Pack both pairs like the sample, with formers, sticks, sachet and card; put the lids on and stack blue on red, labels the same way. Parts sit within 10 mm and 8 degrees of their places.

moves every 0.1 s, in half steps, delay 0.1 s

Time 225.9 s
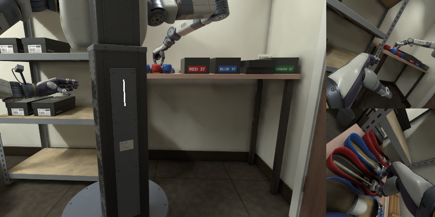C513 R491495575502595531402495520007t515532625i515562625m507546566r490540558l478541552e568429500 L393524463595523520511534407096t515512623i521394624m504394625r487393622l472396602e364497356

Rl500499503
Rm499501503r500500502l501498503
R502500501500502500500t499502500i500498500m499500503r500500504l500499504
R509496509503516500500t500508498i501492498m500500501r500500503
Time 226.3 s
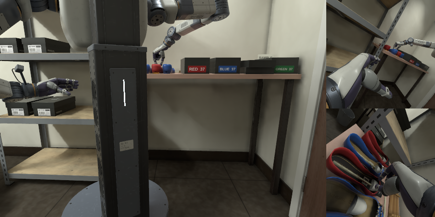C513 R491494575502595531402495521005t515533625i515561626m506544572r490540563l479538557e568429499 L393524463595523520511534407096t515512623i521394624m504394625r487393622l472396602e364497356

R518490520507532497500t500503500i501497500m500499502r500500503l500501502
R529486528509548494500t501510497i501491497m500500499r500501500l500501500
R533482533510558493500t500498501i500502501m500500501r500500501l501500500
R537480538511564491500t500498501
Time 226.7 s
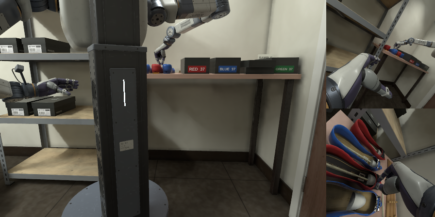C513 R495493579512594533410496544000t515540623i517553624m506544573r490540566l478539559e568427498 L393524463595523520511534407096t515512623i521394624m504394625r487393622l472396602e364497356

R536480543511566491500
R538478544511568488500
R538478544509568487500
R539478545508568486500
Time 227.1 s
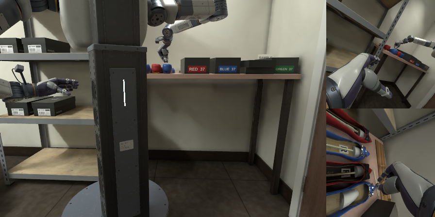C513 R504488587533590529438498578000t515537625i516557626m506544574r490540566l479539559e567429502 L393524463595523520511534407096t515512623i521394624m504394625r487393622l472396602e364497356

R538480547505568486500
R538480547503568485500
R541482546502568484500
R541488546499568484500e440556578
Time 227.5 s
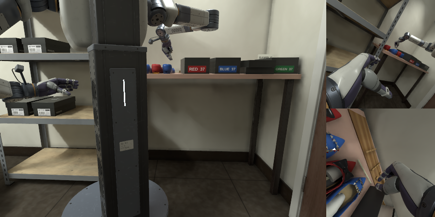C513 R512484596551585512480498598000t515537625i516557626m506544574r490540566l479539559e561440515 L393524463595523520511534407096t515512623i521394624m504394625r487393622l472396602e364497356

R539498545497568483500e435546574
R536534543496564485500e434544566
R534572539495558487500e435552554
R530586531495544489500
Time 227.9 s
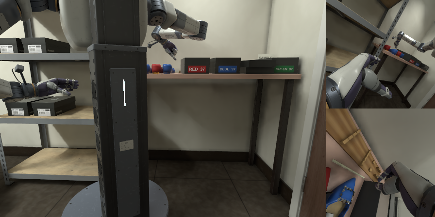C513 R520486604559580486525499597000t515537625i516557626m506544574r490540566l479539559e549450529 L393524463595523520511534407096t515512623i521394624m504394625r487393622l472396602e364497356

R521570519496530492500
R511542508
R503516502500506497500
R500502500
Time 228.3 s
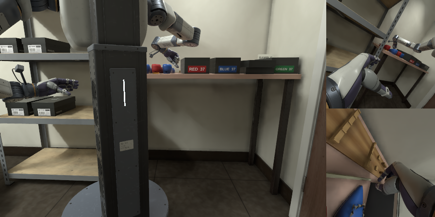C513 R524498607558577473542500591000t515537625i516557626m506544574r490540566l479539559e540457535 L393524463595523520511534407096t515512623i521394624m504394625r487393622l472396602e364497356

hold
hold
R516510502
R529522504499500502500
R529532504
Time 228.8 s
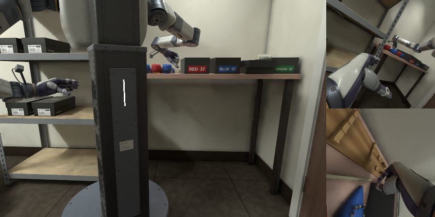C513 R525499607558577473543499590000t515537625i516557626m506544574r490540566l479539559e540457534 L393524463595523520511534407096t515512623i521394624m504394625r487393622l472396602e364497356

R515534503
R504530501
R500524500
R496514499
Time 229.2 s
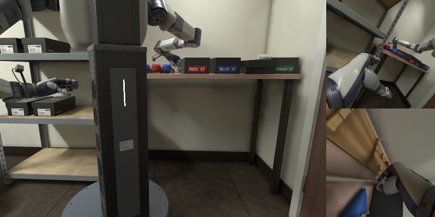C513 R529505608558577472543500590000t515537625i516557626m506544574r490540566l479539559e541458533 L393524463595523520511534407096t515512623i521394624m504394625r487393622l472396602e364497356

R493506500
R481500499
R471500499
R464500499
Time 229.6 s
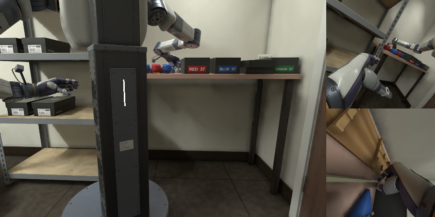C513 R527507607558577473543500590000t515537625i516558626m506544574r490540566l479539559e541459534 L393524463595523520511534407096t515512623i521394624m504394625r487393622l472396602e364497356

R468500500
R481500499
hold
hold
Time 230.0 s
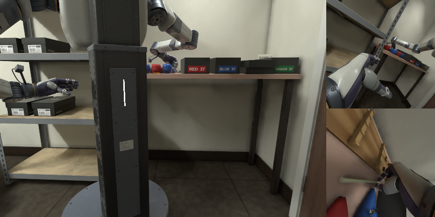C513 R521507607558577473543500590000t515537625i516558626m506544574r490540566l479539559e537461536 L393524463595523520511534407096t515512623i521394624m504394625r487393622l472396602e364497356

hold
R504488501
R512472501
R512452501
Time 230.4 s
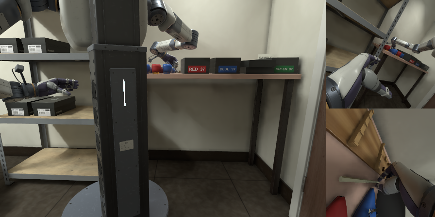C513 R522505607558577473543500590000t515537625i516558626m506544574r490540566l479539559e538461535 L393524463595523520511534407096t515512623i521394624m504394625r487393622l472396602e364497356

R507442500
R503446500
R500460500
R500478500
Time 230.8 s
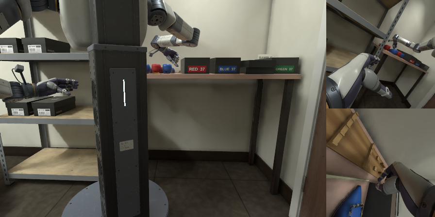C513 R523495607558577473543500590000t515537625i516558626m506544574r490540566l479539559e539457535 L393524463595523520511534407096t515512623i521394624m504394625r487393622l472396602e364497356

hold
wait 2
Rt500498500i500502500
Rt499488502i498514502
Rt499472502i498531502
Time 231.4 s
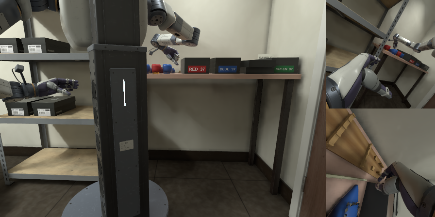C513 R523493607558577473543500590001t515535625i516559626m506544574r490540566l479539559e539457535 L393524463595523520511534407096t515512623i521394624m504394625r487393622l472396602e364497356

Rt500460500i499541499
Rt501463497i501534496
hold
hold
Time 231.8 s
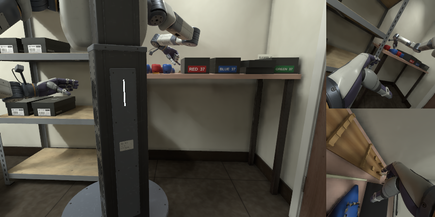C513 R523493607558577473543500590064t515494625i515602625m506544574r490540566l479539559e539457535 L393524463595523520511534407096t515512623i521394624m504394625r487393622l472396602e364497356

hold
hold
Rt500515501i500489502
Rt500516500i499489502
Rt500514497i500487500
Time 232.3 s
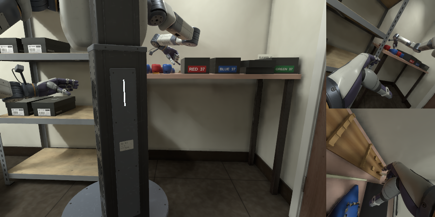C513 R523493607558577473543500590067t515491624i516603625m506544574r490540566l479539559e539457535 L393524463595523520511534407096t515512623i521394624m504394625r487393622l472396602e364497356

Rt500509492i500489493
Rt501511484i500489488
Rt500510486i500489483
Rt501511490i501490488
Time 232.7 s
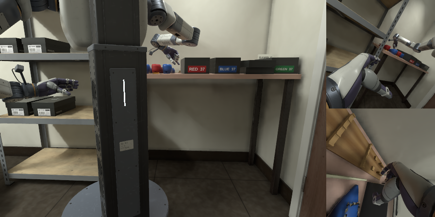C513 R523493607558577473543500590039t516510616i515584619m506544574r490540566l479539559e539457535 L393524463595523520511534407096t515512623i521394624m504394625r487393622l472396602e364497356

Rt500511496i501490494
Rt501510499i501490499
Rt501509500i502489500
Rt501506500i501495500
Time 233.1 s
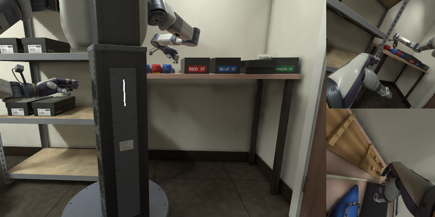C513 R523493607558577473543500590019t517524606i517571608m506544574r490540566l479539559e539457535 L393524463595523520511534407096t515512623i521394624m504394625r487393622l472396602e364497356

Ri501495500
Rt500498500i500499500
Rt500500498i501493497m500500498r500500498l500501499
Rt499500500i500499500m499500500r500501500l500500501
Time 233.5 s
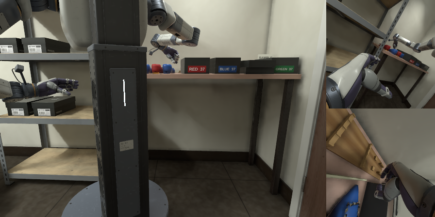C513 R523493607558577473543500590010t518529607i518564608m506544574r490540566l479539559e539457535 L393524463595523520511534407096t515512623i521394624m504394625r487393622l472396602e364497356

Rt500504498i500495498m500500499r500500499l500501500
Rt501511496i501491496m500500497r500500498l500500498
Rt500501501i499502501m500500501r500500501l500500501
R500486500t500498502r500500501l500500501
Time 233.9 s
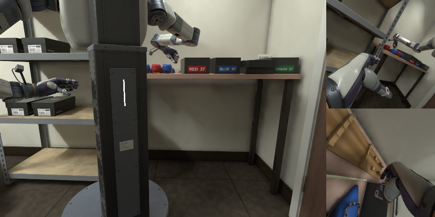C513 R523493607558577473543500590003t518533604i519558605m506544573r490540565l479539559e539457535 L393524463595523520511534407096t515512623i521394624m504394625r487393622l472396602e364497356

R497462500500498500500i499507503m500500502
R488438499503490507500e512474496
R473424496507480517500e521468491
R460430494509470529500e535466478
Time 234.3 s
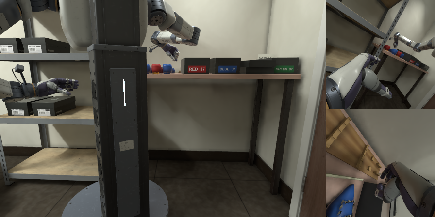C513 R522487607557578475540500591007t517531606i518563608m506543574r490540566l479539560e540454535 L393524463595523520511534407096t515512623i521394624m504394625r487393622l472396602e364497356

R450454494511462537500e537478472
R447498495509460539500e544484462
R449546496506462536500
R458582497504470530500
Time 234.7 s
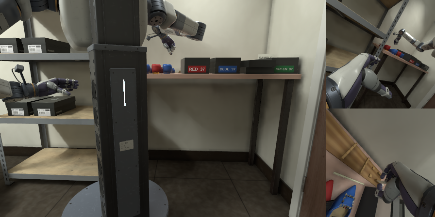C513 R512478607542590493517500599008t518531606i518563608m506543574r490540566l479539560e547449530 L393524462595523520511534407096t515512623i521394624m504394625r487393622l472396602e364497356

R468600500501476523500
R478594499500484517500
R487574498501490513500
R493544500501494508500
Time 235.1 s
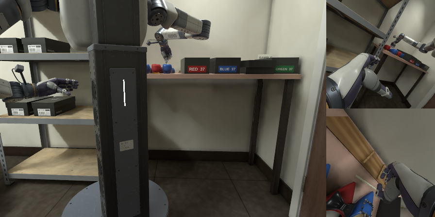C513 R505496607528596500500500600008t518531606i518563608m506543574r490540566l479539560e552449525 L393524463595523520511534407096t515512623i521394624m504394625r487393622l472396602e364497356

hold
R500504500
hold
hold
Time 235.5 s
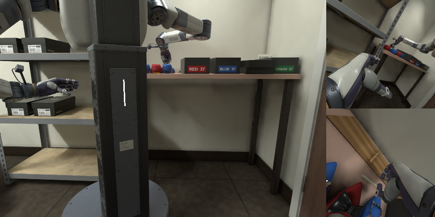C513 R504501607524597501497500600008t518531606i518563608m506543574r490540566l479539560e553450524 L393524463595523520511534407096t515512623i521394624m504394625r487393622l472396602e364497356

R500526500
R498550499
R498556499
R500540500
